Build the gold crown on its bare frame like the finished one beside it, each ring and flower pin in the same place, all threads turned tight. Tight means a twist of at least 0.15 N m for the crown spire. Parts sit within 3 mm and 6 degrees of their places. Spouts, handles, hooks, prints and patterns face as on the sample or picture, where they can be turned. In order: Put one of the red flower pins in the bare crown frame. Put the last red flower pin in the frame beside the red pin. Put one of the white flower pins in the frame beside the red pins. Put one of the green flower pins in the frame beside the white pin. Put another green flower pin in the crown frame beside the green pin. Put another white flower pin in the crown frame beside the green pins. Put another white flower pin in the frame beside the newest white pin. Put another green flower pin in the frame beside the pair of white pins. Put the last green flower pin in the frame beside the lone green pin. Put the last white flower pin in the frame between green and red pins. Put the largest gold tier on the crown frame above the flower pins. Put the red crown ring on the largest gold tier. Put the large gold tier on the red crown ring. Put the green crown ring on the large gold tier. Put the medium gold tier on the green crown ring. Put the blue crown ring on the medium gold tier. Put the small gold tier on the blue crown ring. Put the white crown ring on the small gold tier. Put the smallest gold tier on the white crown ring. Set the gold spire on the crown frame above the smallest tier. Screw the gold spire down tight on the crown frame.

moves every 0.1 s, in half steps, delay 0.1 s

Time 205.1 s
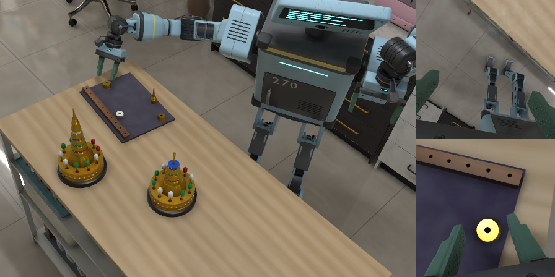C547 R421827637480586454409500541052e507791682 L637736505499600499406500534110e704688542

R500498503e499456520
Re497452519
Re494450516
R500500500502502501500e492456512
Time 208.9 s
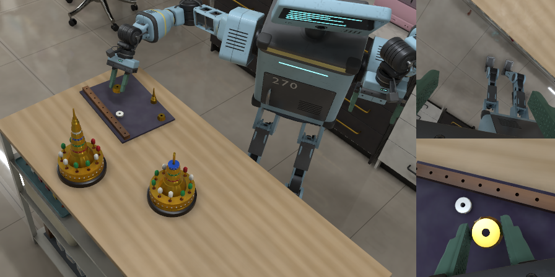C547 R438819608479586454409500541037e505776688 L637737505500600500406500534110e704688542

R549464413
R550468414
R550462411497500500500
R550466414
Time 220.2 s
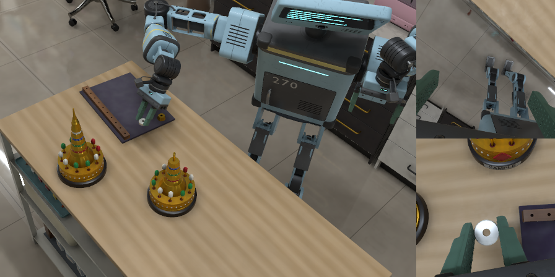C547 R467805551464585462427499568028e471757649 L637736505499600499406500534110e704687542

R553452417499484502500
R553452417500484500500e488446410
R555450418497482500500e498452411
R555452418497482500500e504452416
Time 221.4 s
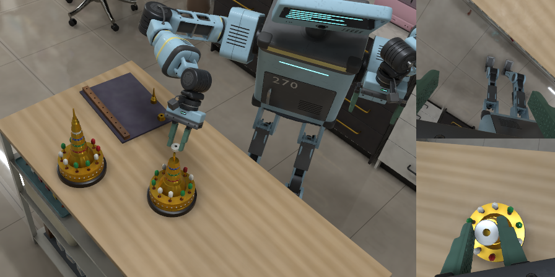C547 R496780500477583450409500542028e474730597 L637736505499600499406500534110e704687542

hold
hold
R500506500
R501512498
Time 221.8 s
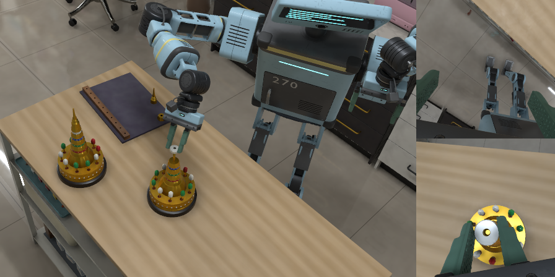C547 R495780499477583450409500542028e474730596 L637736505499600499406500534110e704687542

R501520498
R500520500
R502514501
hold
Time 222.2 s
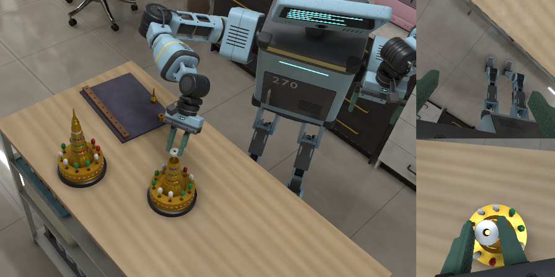C547 R496784499477583450409500542028e474731596 L637736505499600499406500534110e704687542

R500500500
hold
hold
R499504502
R500510503
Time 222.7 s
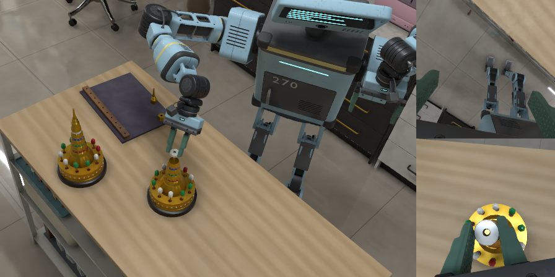C547 R496785499477583450409500542028e474731596 L637736505499600499406500534110e704687542

R500516503
R502518501
R500522500504500498500
R500524500507500495500
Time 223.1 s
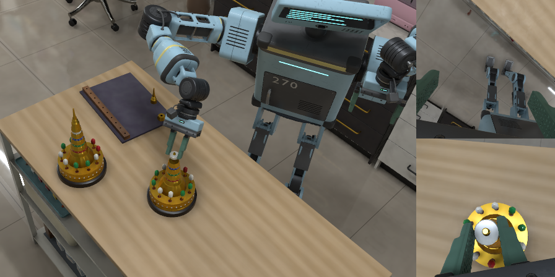C547 R496788499477583450409500542028e473732596 L637736505499600499406500534110e704687542

R500524500507500495500
R498518499507500498500
R498508499
R500502500
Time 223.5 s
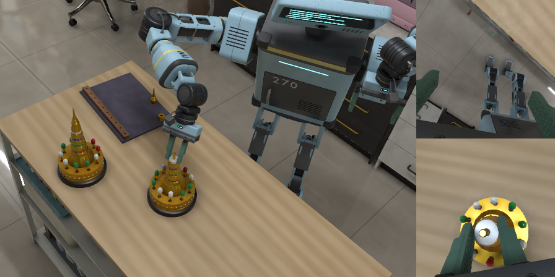C547 R495792499479586454409500542028e474733594 L637736505499600499406500534110e704687542

hold
hold
R500502500501500498512
hold
R500500500500500500500
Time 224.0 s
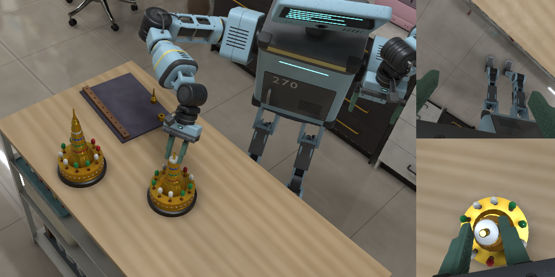C547 R495793499479587455409500542039e474733594 L637736505499600499406500534110e704687542

hold
hold
R500500500
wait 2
R503486508e496504507
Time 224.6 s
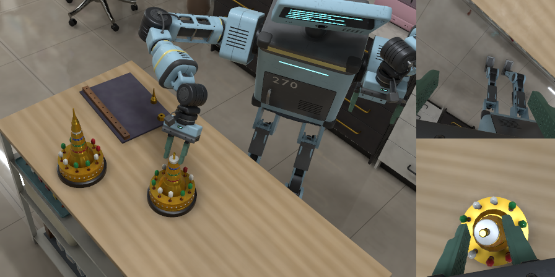C547 R495792499479586454409500542040e474733594 L637736505499600499406500534110e704687542

R509470521
R513464546500492500500
R515468571500482500505
R511500589500474500500
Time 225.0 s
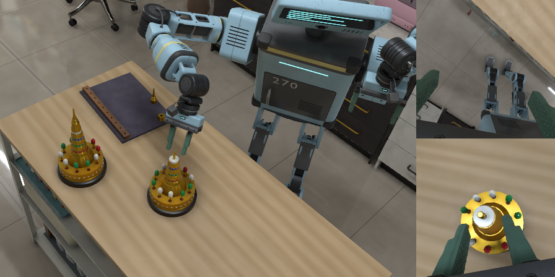C547 R498786506481586453407500538040e472732598 L637736505499600499406500534110e704687542

R507532593500468500500
R504548593501464498500
R504548593501462498500
R504546593500464500500
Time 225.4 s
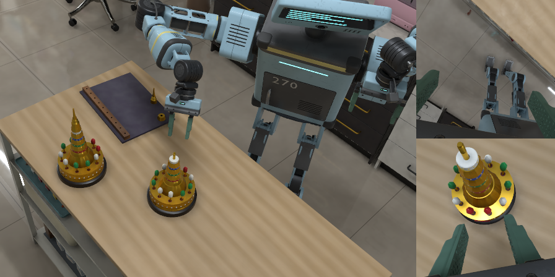C547 R498793527493586450401500514045e468740620 L637736505499600500406500534110e704687542

R504548593500464500500
R504548593500464500500
R503548595500462500500e538568615
R497546592500464500500
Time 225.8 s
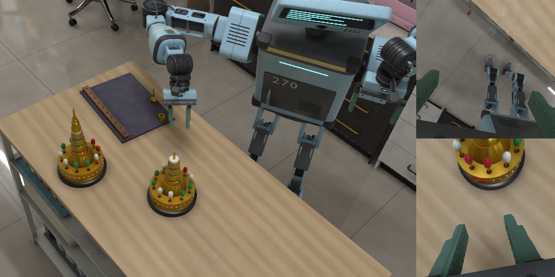C547 R499803547507586450401500487045e470756646 L637736505499600500406500534110e704687542

R491548593502464501500
R485546588500464500500
R477548588500462500500
R469546585502462501500
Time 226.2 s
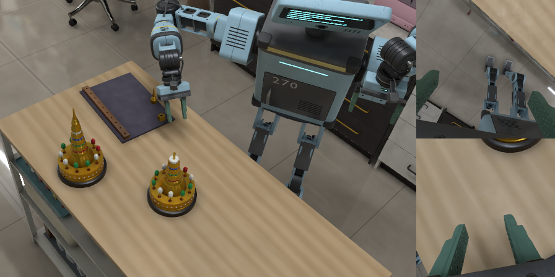C547 R496813568520586454408500460045e483768668 L637736505499600499406500534110e704687542

R462546584502462501500
R455546580500464500500e537508534
R453542576500466500500e524502521
R462532557500472503500e512500510
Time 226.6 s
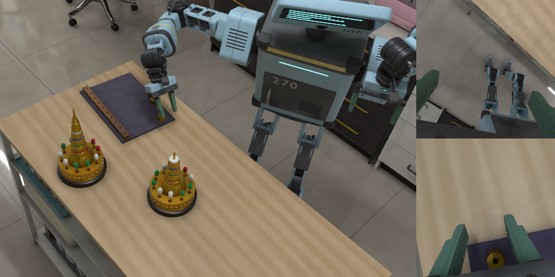C547 R487823586532586461422501437045e494772680 L637736505499600500406500534110e704688542

R474522536500482503500
R487512518502492501500
hold
hold
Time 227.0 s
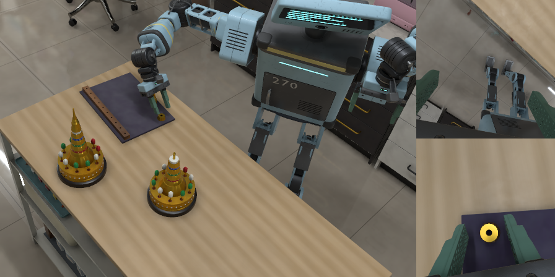C547 R482827593536586465430500428045e496773682 L637736505499600499406500534110e704688542

hold
R500510500
R499524502
R499536502
R499540502
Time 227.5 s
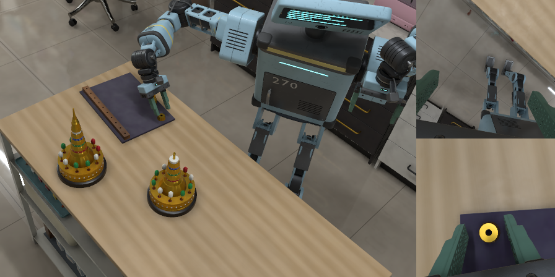C547 R482830593536587465430500428045e496773681 L637736505499600499406500534110e704688542

R500534500
R500522500
R500512500
R500504500
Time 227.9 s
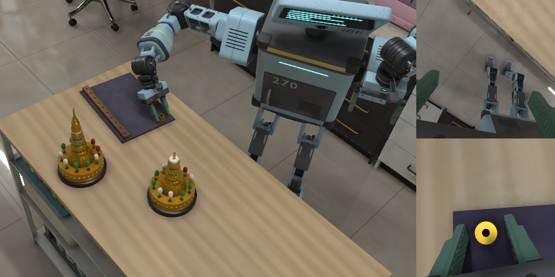C547 R482837593536587465430500428045e495774681 L637736505499600499406500534110e704688542

hold
R500500500500500500460
R500500500500500500460
R500500500500500500460
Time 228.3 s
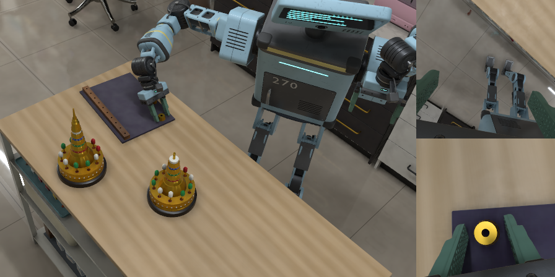C547 R482837593536587465430500428042e495774681 L637736505499600499406500534110e704688542

R500498500500500500490
R500500500500500500490
R500500500500500500490
hold
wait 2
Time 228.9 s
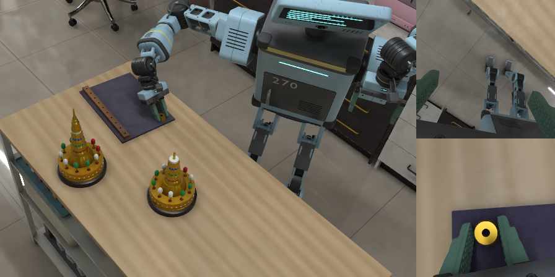C547 R482837593536587465430500428030e495774681 L637736505499600499406500534110e704688542

hold
R500482500
R501462493500502500500
R507444467500512500500
R511436438498524499500e476484482
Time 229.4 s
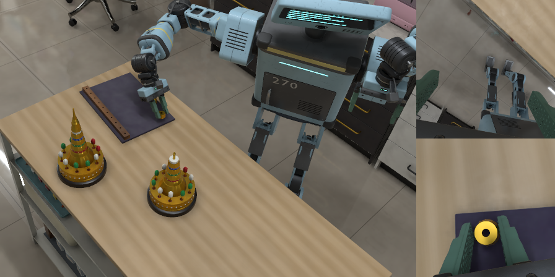C547 R482832591535587464429500430030e495774681 L637736505499600499406500534110e704688542

R515438418498532499500e465484470
R516442408498536499500e457484461
R514444407498538499500
R516444405498538499500
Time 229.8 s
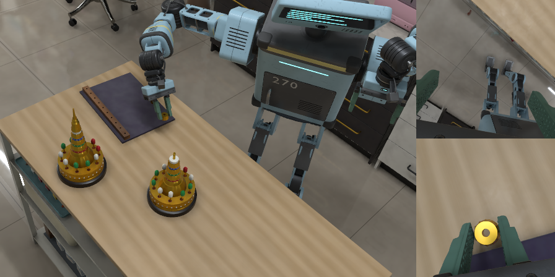C547 R486818573526586456414500449030e488770675 L637737505499600500406500534110e704687542

R516444408497538497500
R516446408497538497500
R514448410498538499500
R514446410498538499500
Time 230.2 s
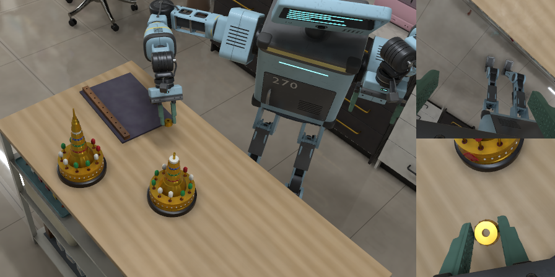C547 R490806553513585450403500475030e477764660 L637736505499600499406500534110e704688542

R516446408498538499500
R514446410498538499500
R513446411497538500500
R513446411499538502500e490434386
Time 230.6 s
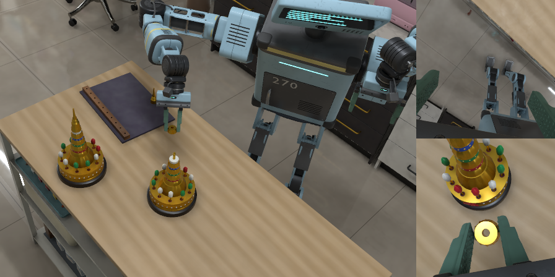C547 R493795533498585447400500504030e468750638 L637736505499600499406500534110e704688542

R514444410499538502500
R515448412498536499500
R507452409497534500500
R502466412499530502500
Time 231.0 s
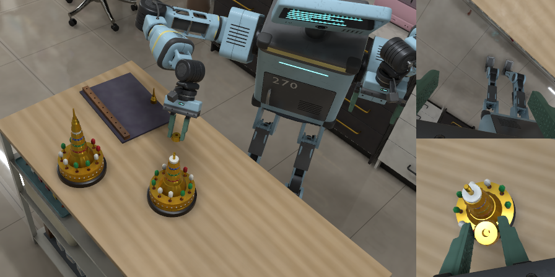C547 R497783513483584449405500531030e469736613 L637736505500600499406500534110e704688542

R493484431499518502500
R487500454e510502461
R489506480498502499500e502508486
hold
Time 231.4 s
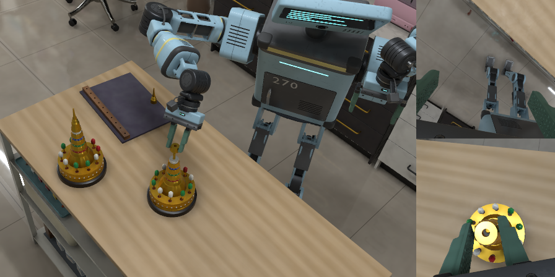C547 R496780499477584451409500542030e474730597 L637736505499600499406500534110e704687542

hold
hold
R503506500
R503514500499500502500
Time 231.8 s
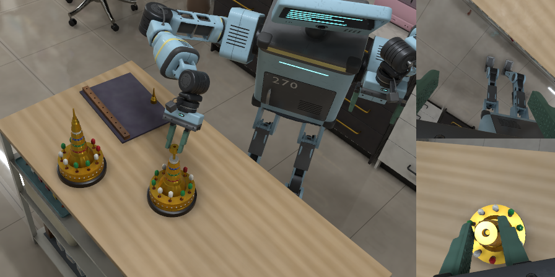C547 R495780499477584450409500542030e474730596 L637736505499600499406500534110e704687542

R501520498
R500520500
R500512500
R500504500
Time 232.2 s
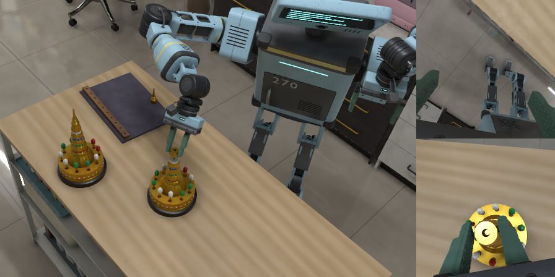C547 R496784499477583450409500542030e474731596 L637736505499600499406500534110e704687542

hold
hold
R502506501
R500512503
R500514503
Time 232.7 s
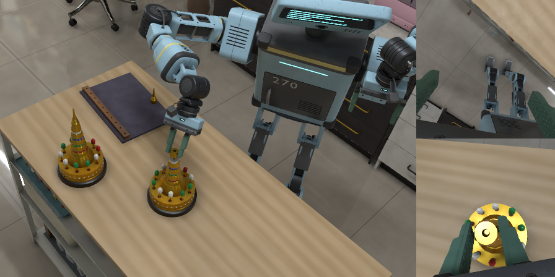C547 R496785499477583450409500542030e474731596 L637736505499600499406500534110e704687542

R502516501
R500516500504500498500
R500514500507500498500
R500510500505500497500
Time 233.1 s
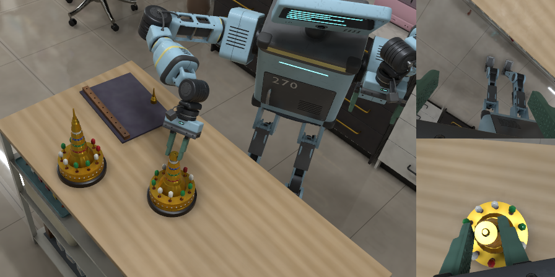C547 R495789499477584451409500542030e474732595 L637736505499600499406500534110e704687542

R500508500505500497500
hold
R500502500
hold
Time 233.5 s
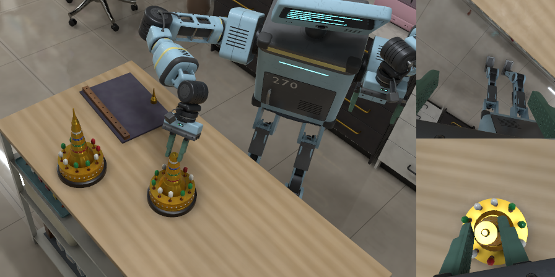C547 R496790499478586454409500542030e474732594 L637736505499600499406500534110e704687542

hold
R500502500500500500511
hold
hold
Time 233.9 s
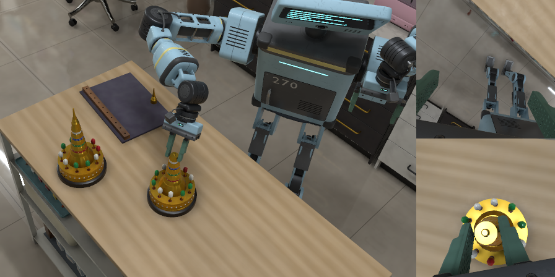C547 R496790499478586454409500542038e474732594 L637736505499600499406500534110e704687542

hold
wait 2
R503484508
R507468522501498498500
R508460549504492498500e486498546
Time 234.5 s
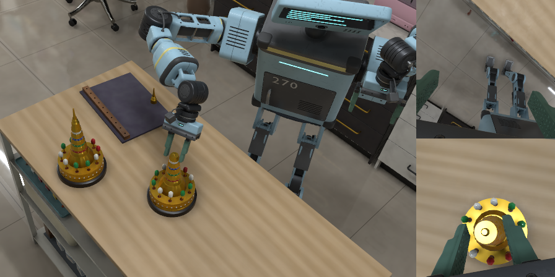C547 R496789500478586454409500542041e474732594 L637736505499600499406500534110e704687542

R504466578507484498497
R494492593508474497500
R485522600512468495500
R481538602514466496500
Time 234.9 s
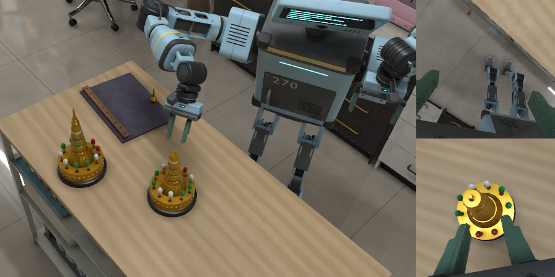C547 R496783515485588455405500531038e470733609 L637736505499600499406500534110e704687542

R481538602515464497500
R482538603515464497500
R481534602514464499500
R479536604516464500500
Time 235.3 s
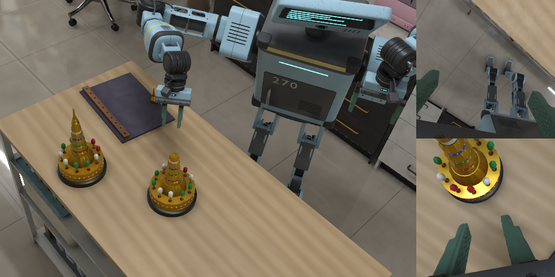C547 R491791537498593463400500505038e468744631 L637736505499600500406500534110e704687542

R479536604514466502500
R478536602514466502500
R478536602516466503500e531550577
R477536604515464505500
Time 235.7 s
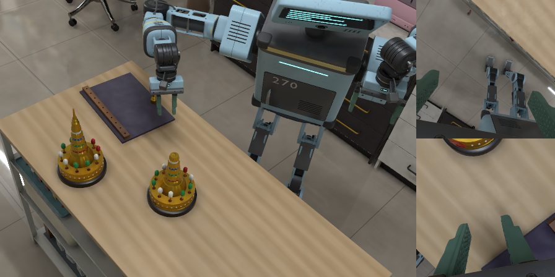C547 R486798560506596473402500479038e472759650 L637736505499600499406500534110e704687542

R475536603513464506500
R475534603513466506500
R475534603515466507500
R474536604513464509500
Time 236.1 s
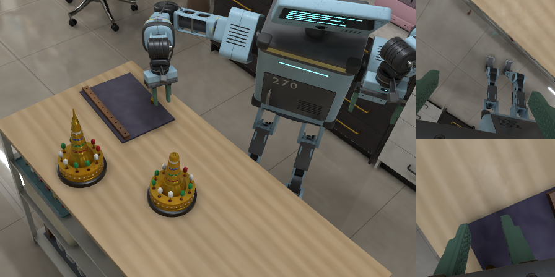C547 R481806583508599485411500454038e482769667 L637736505499600499406500534110e704688542

R474536604512464510500
R474534604512466510500e567514563
R475532597511468509500
R480524575509474508500
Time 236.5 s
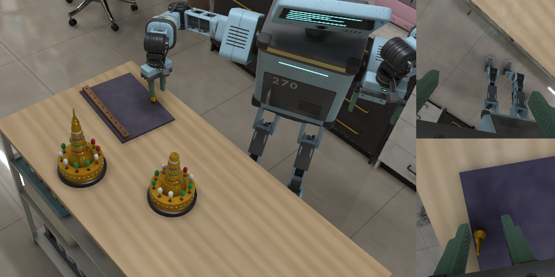C547 R475814606504600495427499432038e496775681 L637736505499600499406500534110e704688542

R487516549506482505500
R493508523
R498504506502498501500
hold
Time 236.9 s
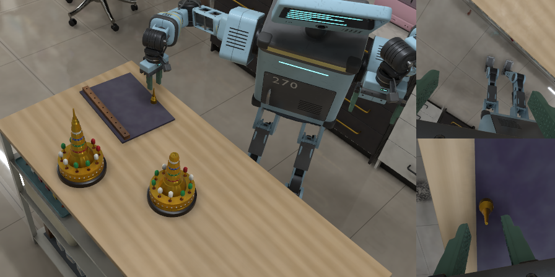C547 R472818617500600500437500422038e504776687 L637736505499600499406500534110e704687542

hold
hold
hold
R498514499
R497532500
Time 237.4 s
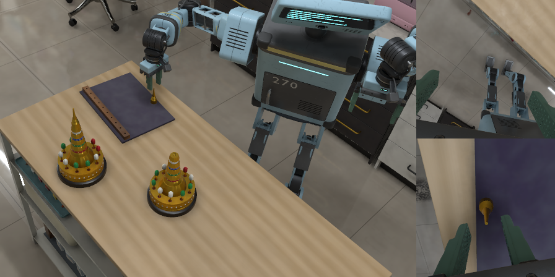C547 R472818617500600500437500422038e504776687 L637736505499600499406500534110e704687542

R499550502
R500560500
R500562500
R500558500
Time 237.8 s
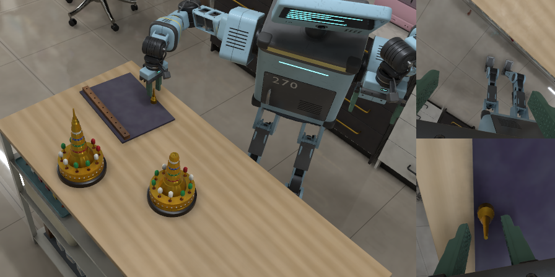C547 R472828617500600500437500422038e505777687 L637736505499600499406500534110e704687542

R500544500
R500528500
R500514500
hold
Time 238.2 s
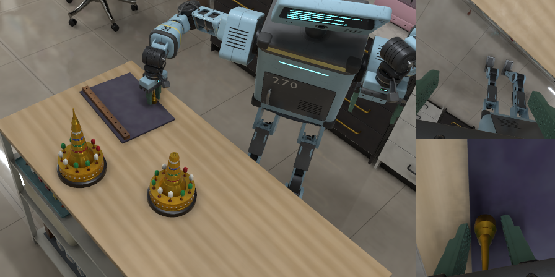C547 R471838617500600500437500422038e505779687 L637736505499600499406500534110e704687542

hold
R502500501500500500462
hold
R500500500
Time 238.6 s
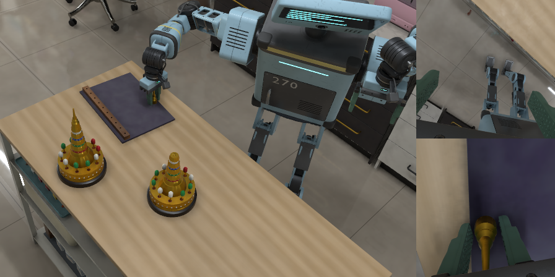C547 R472838617500600500437500422026e505779687 L637736505499600499406500534110e704687542

hold
hold
hold
R501482498
R501464493500498500500
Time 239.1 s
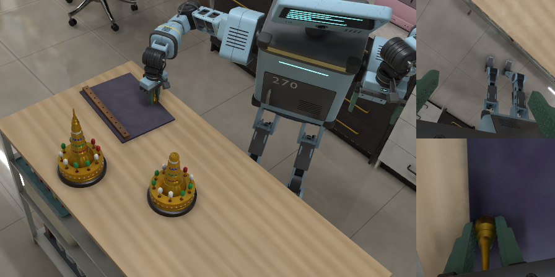C547 R472838617500600500437500422024e505779687 L637736505499600499406500534110e704687542

R501452472500486500500
R500448448500474500500
R501456432500468500500
R501464425500464500500
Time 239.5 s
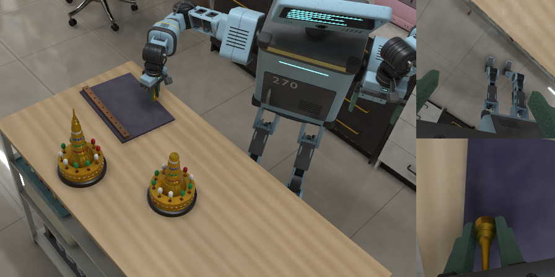C547 R472827609500600500448500415024e500777684 L637736505499600499406500534110e704687542

R503466423500464500500
R504466422500464500500
R504468425500464500500
R503468423498464499500
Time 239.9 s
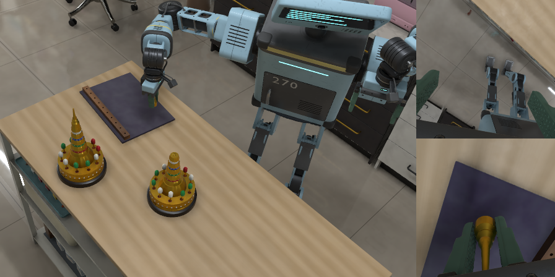C547 R473820592500600501473501404024e485771671 L637736505499600499406500534110e704687542

R503468423498464499500
R503468423499464502500
R501468425499464502500
R503466423500464500500
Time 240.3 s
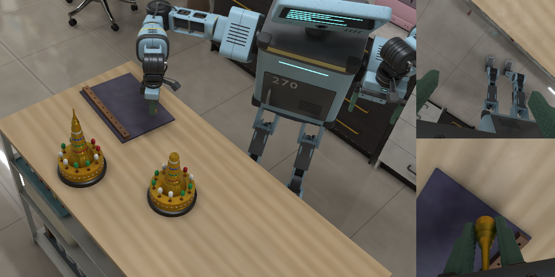C547 R474813576500600500501500400024e474762655 L637736505499600499406500534110e704687542

R501468425500464500500
R503468423498464499500
R503468423498464499500
R503466423499464502500e489460424
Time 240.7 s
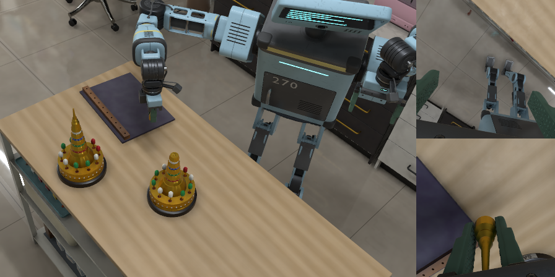C547 R475806559500600500528500404024e468750638 L637736505499600499406500534110e704687542

R503466423499464502500
R501468425500464500500
R501466425500464500500
R503468423500464500500
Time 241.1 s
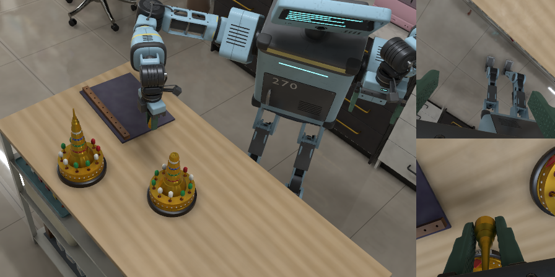C547 R476799542500600500553500415024e467741621 L637736505499600499406500534110e704688542

R503466423499464502500e512474428
R503466423499464502500e514482428
R501468425500464500500
R501472425500464500500
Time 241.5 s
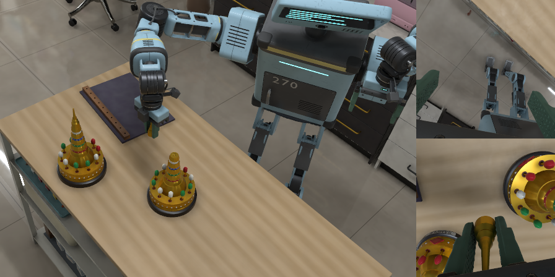C547 R477792525500600501575500433024e470735604 L637736505499600499406500534110e704687542

R504468425497466500500
R507468427499464502500
R514470435499464502500
R523476443499464502500
